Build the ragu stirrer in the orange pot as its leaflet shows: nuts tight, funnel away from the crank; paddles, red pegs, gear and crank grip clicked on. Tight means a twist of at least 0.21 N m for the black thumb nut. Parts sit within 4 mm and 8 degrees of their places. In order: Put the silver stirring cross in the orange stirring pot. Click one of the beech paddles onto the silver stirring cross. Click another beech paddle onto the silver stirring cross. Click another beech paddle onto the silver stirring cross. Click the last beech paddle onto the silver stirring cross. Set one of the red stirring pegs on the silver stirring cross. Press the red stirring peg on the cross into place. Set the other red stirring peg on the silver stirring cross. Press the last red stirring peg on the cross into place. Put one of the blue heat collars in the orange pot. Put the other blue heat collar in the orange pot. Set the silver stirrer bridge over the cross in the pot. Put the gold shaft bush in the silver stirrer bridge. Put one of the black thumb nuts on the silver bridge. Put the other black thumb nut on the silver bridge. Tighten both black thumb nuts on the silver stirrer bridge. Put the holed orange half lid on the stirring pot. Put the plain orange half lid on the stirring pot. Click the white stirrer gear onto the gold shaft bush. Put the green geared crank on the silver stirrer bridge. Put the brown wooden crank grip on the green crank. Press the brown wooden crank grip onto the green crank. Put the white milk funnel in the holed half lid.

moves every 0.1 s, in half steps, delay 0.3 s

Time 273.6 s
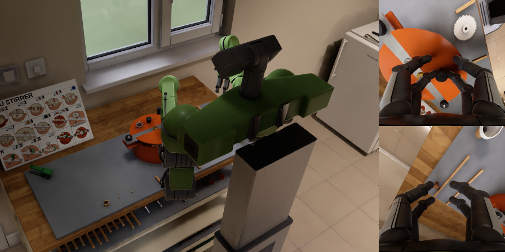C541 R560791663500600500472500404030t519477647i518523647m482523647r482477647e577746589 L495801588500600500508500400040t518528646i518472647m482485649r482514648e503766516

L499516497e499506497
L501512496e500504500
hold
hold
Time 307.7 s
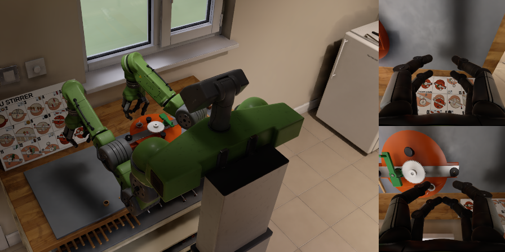C541 R458779591500600500418501442042t519471647i518529647m482507645r482493645e518744551 L405791558500600500420500440037t518526647i518474647m482473647r482526647e452754502

hold
L503498499
R507500500 L504498501
hold
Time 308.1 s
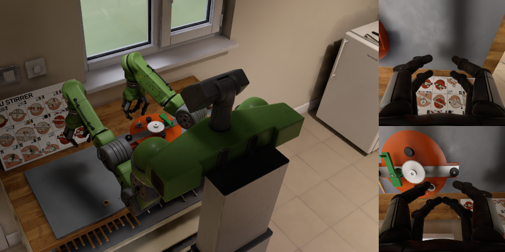C541 R458779591500600500418500442042t519471647i518529647m482507645r482493645e518744551 L405791558500600500420500440037t518526647i518474647m482473647r482526647e452754502

R504500501 L506498499
hold
hold
hold
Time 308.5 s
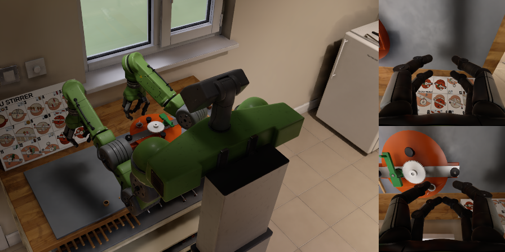C541 R459779592500600500418500442042t519471647i518529647m482507645r482493645e518744551 L405791558500600500420500440037t518526647i518474647m482473647r482526647e452754502

B496493500
B489481500
B482469501
B476459500
B472452500
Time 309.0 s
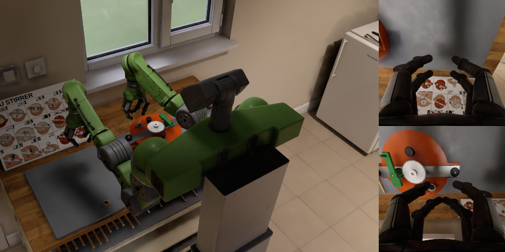C541 R459779592501600500418501442042t519471647i518529647m482507645r482493645e520744551 L406792558500600500420500440037t518526647i518474647m482473647r482526647e454754502

B470449500
B472452500
B475458500
B481468500
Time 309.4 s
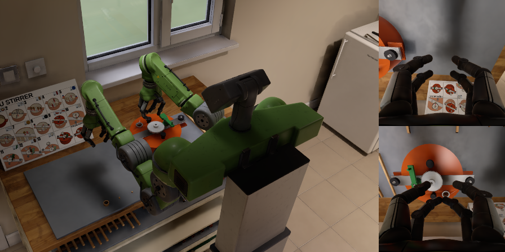C541 R479779593500600500418500442042t519471647i518529647m482507645r482493645e539744552 L426791559500600500420500440037t518526647i518474647m482473647r482526647e473754503

B488480500
B496492500
hold
hold
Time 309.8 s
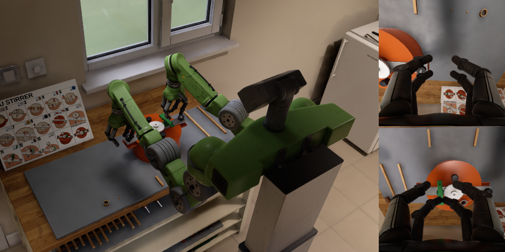C541 R501779595500600500419500442042t519471647i518529647m482507645r482493645e560744554 L448791561500600500420499440037t518526647i518474647m482473647r482526647e494755505

hold
hold
hold
hold
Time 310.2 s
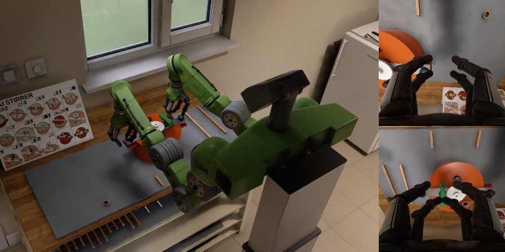C541 R502779595500600500419500442042t519471647i518529647m482507645r482493645e562744554 L449792561500600500420500440037t518526647i518474647m482473647r482526647e496755506

hold
hold
hold
R504508498
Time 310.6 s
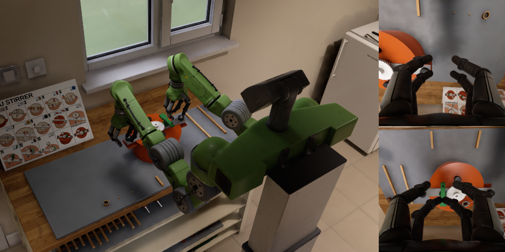C541 R503779595500600500418500442042t519471647i518529647m482507645r482493645e562744554 L450791561500600500420500440037t518526647i518474647m482473647r482526647e497754505

R504516498
R504512498
hold
hold
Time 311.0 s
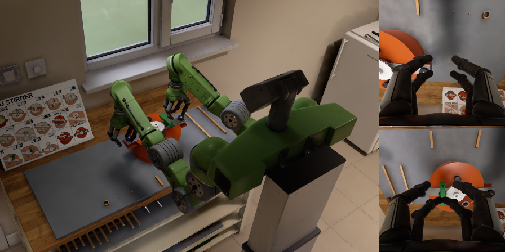C541 R502780595500600500419500442042t519471647i518529647m482507645r482493645e562745554 L449791561500600500420500440037t518526647i518474647m482473647r482526647e496754505

hold
hold
hold
hold
hold
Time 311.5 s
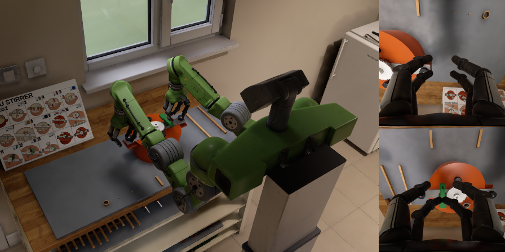C541 R502782595500600500419500442042t519471647i518529647m482507645r482493645e562747554 L449791561500600500420500440037t518526647i518474647m482473647r482526647e496754505

hold
R504498501
hold
hold
R504498498
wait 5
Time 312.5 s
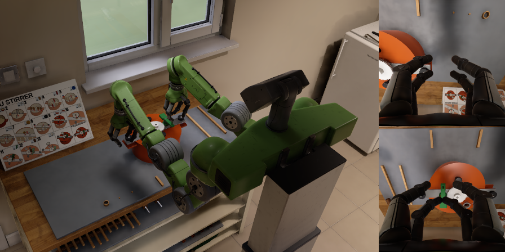C541 R503781595500600500419500442042t519471647i518529647m482507645r482493645e562747554 L449791561500600500420500440037t518526647i518474647m482473647r482526647e496754505

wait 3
R505500506500488500500t500502500i500498500m500520501r500479501 L492498490
R510504517500472500500t500501500i500499500m500521501 L477498477
R517508531500448500500 L452498460
R522512542500428500500e506506523 L432498443
R523512548500416500500e505512528 L416500432
R525514551502412501500e506512531 L409500425
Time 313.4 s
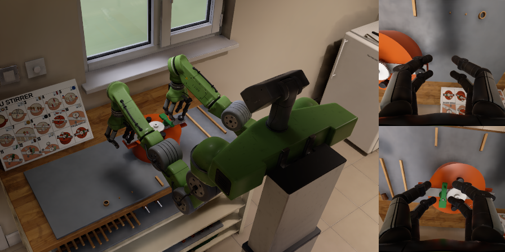C541 R504782598500600500428500430040t519472647i518528647m482523646r482477646e563746555 L445791558500600500420500440037t518526647i518474647m482473647r482526647e495754504

R526516554502410501500 L412498427e448500481
R527520553500410500500 L423496435
R527522553500410500500 L447496454
R527524553502410501500 L469498471
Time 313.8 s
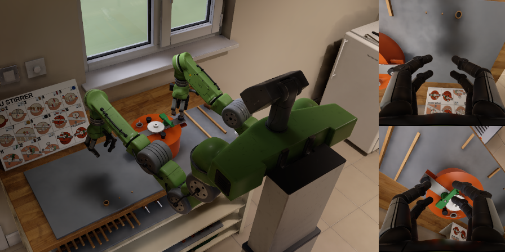C541 R508786609500600500483500401040t519472647i518528647m482528647r482472647e564748560 L427791543501600500420501440037t518526647i518474647m482473647r482526647e486753499

R529526554501410503500 L489498488
R529526554500410500500
R527526553502410501500
R527530553502410501500 L503498499
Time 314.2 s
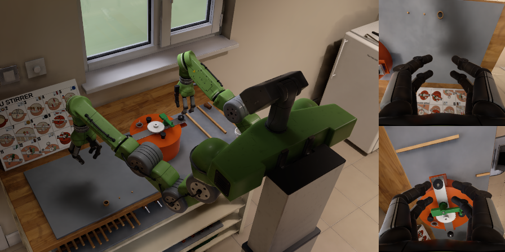C541 R513791621500600500549500413040t519472647i518528647m482528647r482472647e566746566 L415792534501600500420500440037t518526647i518474647m482473647r482526647e479752496

R525538551502412501500
R525548551502412501500
R527566553502410501500
R527580553502412501500
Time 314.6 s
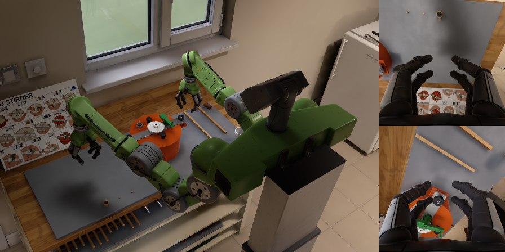C541 R519798633500600499593499464040t519472647i518528647m482528647r482472647e567746573 L415791534500600500420500440037t518526647i518474647m482473647r482526647e478753496

R523580548502420501500
R520570541502430504500
R517550529502450504500
R509530516502470501500
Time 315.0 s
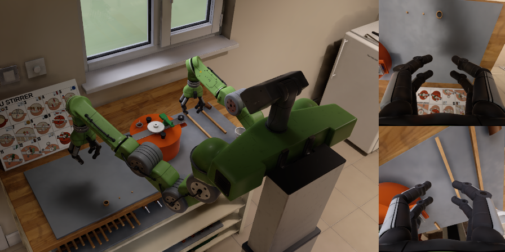C541 R523813644501600499596499529040t519472647i518528647m482528647r482472647e568749581 L415791534500600500420500440037t518526647i518474647m482473647r482526647e478753496

R505512506503486499500
hold
R505500496502500501500
R502498497
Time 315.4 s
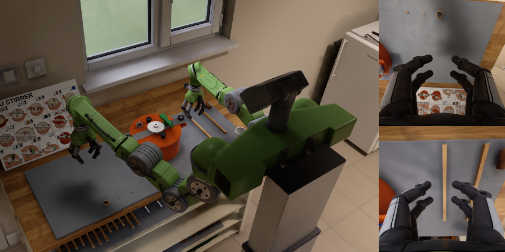C541 R526823650500600499581500558040t519472647i518528647m482528647r482472647e569751586 L415791535500600500420500440037t518526647i518474647m482473647r482526647e478753496

hold
hold
L506498499
hold
L504498501
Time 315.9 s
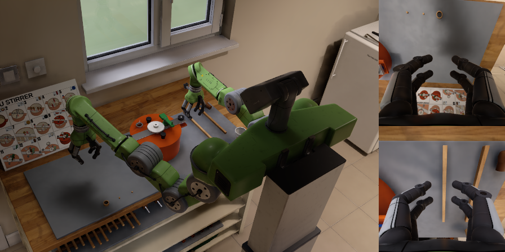C541 R526823650500600500581500559040t519472647i518528647m482528647r482472647e569752586 L415791535500600500420500440037t518526647i518474647m482473647r482526647e478753496

hold
hold
hold
B502497500
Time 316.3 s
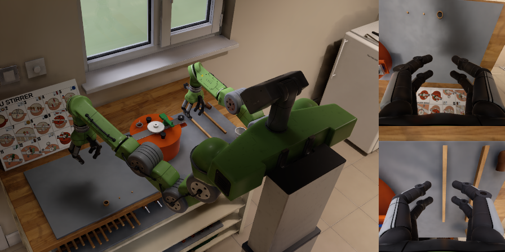C541 R526823650500600500581500559040t519472647i518528647m482528647r482472647e569752586 L416791535500600500420500440037t518526647i518474647m482473647r482526647e479753496

B506488500
R506500499 B513475500
B519463500
B524454500
B527448500
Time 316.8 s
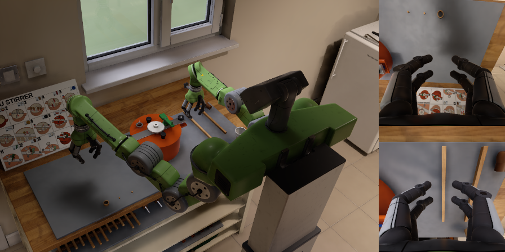C541 R526822651500600501581499559040t519472647i518528647m482528647r482472647e570752588 L416791536500600500420500440037t518526647i518474647m482473647r482526647e480753498

B528447500
B526450500
B522457500
B517467500
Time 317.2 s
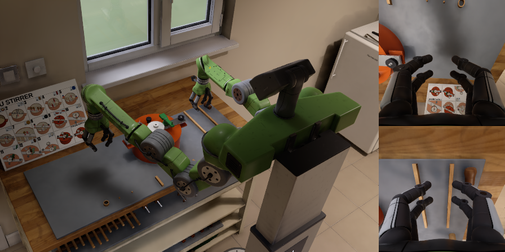C541 R537823671500600500581500559040t519472647i518528647m482528647r482472647e580752607 L427791556500600500420500440037t518526647i518474647m482473647r482526647e490753517

B511479500
B505491500
hold
hold
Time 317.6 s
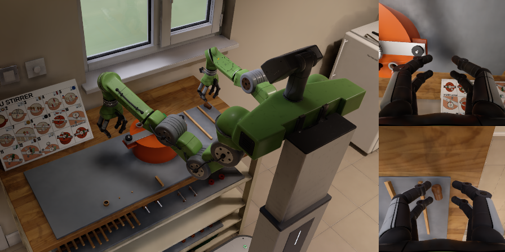C541 R547824691500600500581501559040t519472647i518528647m482528647r482472647e590752625 L437791575500600499420499440037t518526647i518474647m482473647r482526647e500753536

hold
hold
hold
hold
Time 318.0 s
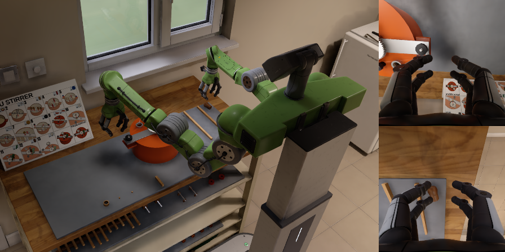C541 R547823692500600500581500559040t519472647i518528647m482528647r482472647e591752628 L438791576500600500420500440037t518526647i518474647m482473647r482526647e501753538

hold
hold
hold
R492494487500492500500e493506495
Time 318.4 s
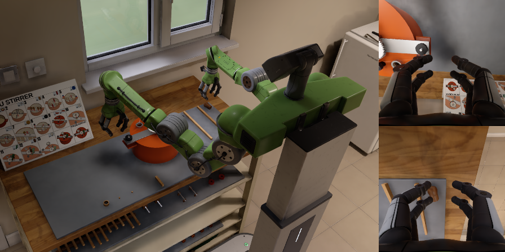C541 R548823693500600500581500559040t519472647i518528647m482528647r482472647e591752628 L438791577500600500420500440037t518526647i518474647m482473647r482526647e501753538

R482494480500484500500
R477500477500482500500
R480506479500484500500
R490506486
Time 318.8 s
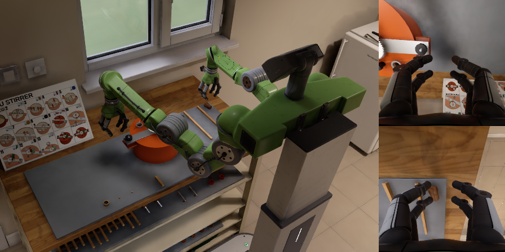C541 R547823691500600500580500561040t519472647i518528647m482528647r482472647e590752627 L438791577500600500420500440037t518526647i518474647m482473647r482526647e501753538

hold
R502498497
hold
hold
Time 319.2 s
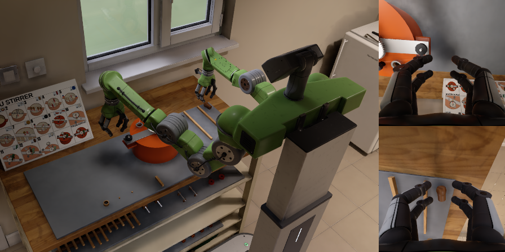C541 R542824688500600500573500569040t519472647i518528647m482528647r482472647e588753626 L438791577500600500420500440037t518526647i518474647m482473647r482526647e501753538

hold
hold
R503498495
hold
R505498496500498500500
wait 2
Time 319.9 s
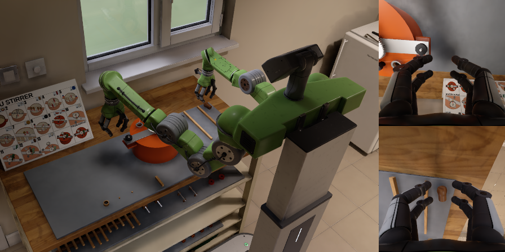C541 R542824688500600500573500569040t519472647i518528647m482528647r482472647e588753625 L438791577500600500420500440037t518526647i518474647m482473647r482526647e501753538

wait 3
R502510497t500501500i500498500m500498500r500501500
R502522497501498503500e500522500
R504532498501496503500
R506536499
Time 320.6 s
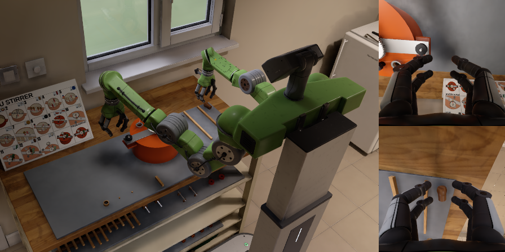C541 R542824688500600500572500569040t519472647i518528647m482528647r482472647e588753625 L438791577500600500420500440037t518526647i518474647m482473647r482526647e501753538

R504530498
R502524497
R503512495
hold
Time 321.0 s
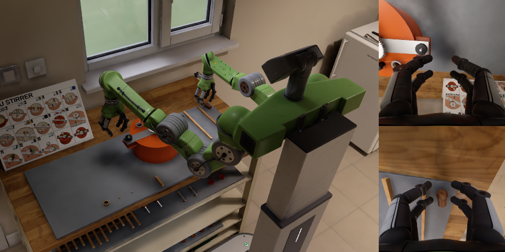C541 R542830688499600500571501570038t519473647i518526647m482526646r482473647e588758626 L438791577500600500420500440037t518526647i518474647m482473647r482526647e501753538

R504498498
hold
hold
Rm500492500r500509500
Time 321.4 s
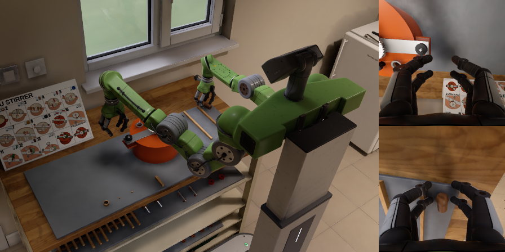C541 R542834688499600500571501570037t519473647i518526647m482526646r482473646e588760625 L438791577500600500420500440037t518526647i518474647m482473647r482526647e501753538

Rm500489501r500511501
Rm500489500r500511500
Rm500490500r500510500
Rm500486498r500514498
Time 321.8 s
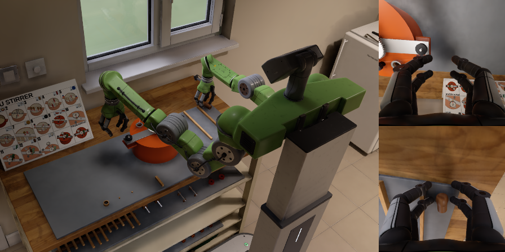C541 R542834688499600500571500570037t519473647i518526647m482523647r482477647e588759626 L438791577500600500420500440037t518526647i518474647m482473647r482526647e501753538

Rm500486497r500514497
hold
Rm500486496
hold
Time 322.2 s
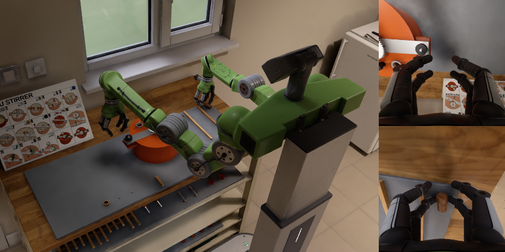C541 R542833688499600500571500570037t519473647i518526647m482519649r482480649e588759626 L438791577500600500420500440037t518526647i518474647m482473647r482526647e501753538

hold
R505488496
R505472496
R504464498
R503466495
R503478495
hold
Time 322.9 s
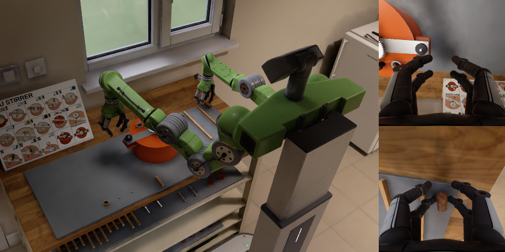C541 R542831688499600500571500570037t519473647i518526647m482519649r482480649e588758625 L438791577500600500420500440037t518526647i518474647m482473647r482526647e500753538

hold
hold
R504498498
R502494494502500501500
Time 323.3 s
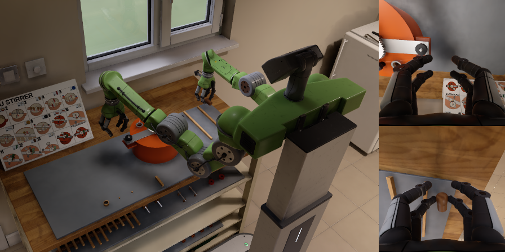C541 R542826688499600500571500570037t519473647i518526647m482519649r482480649e588756625 L438791577500600500420500440037t518526647i518474647m482473647r482526647e501753538

R499488487503500502500e504516488
R494480474507498507500e512540469
R487470459513498514500e522564447
R480460440519498518500
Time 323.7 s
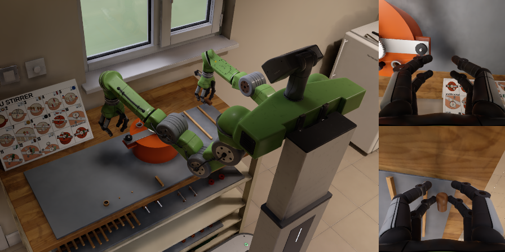C541 R542826688499600501571500570037t519473647i518526647m482519649r482480649e589756625 L438791577500600500420500440037t518526647i518474647m482473647r482526647e501753538

R475454424523496523500
R469448415527496528500
R466448411527496528500
R466448411526494530500
